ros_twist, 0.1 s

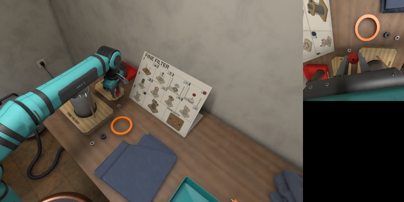R 718 34 981, 1 0 -100, -100 -9 -1, 29. Base. Camera 281 -432 1654, 56 33 -76, 52 -85 1

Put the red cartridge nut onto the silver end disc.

twist: {linear: {x: -0.114, y: 0.173, z: 0.109}, angular: {x: -0.02, y: 0.07, z: 1.71}}
gripper: {position: 0.000}
cmd_vel: {linear: {x: 0.000, y: 0.000}, angular: {z: 0.00}}
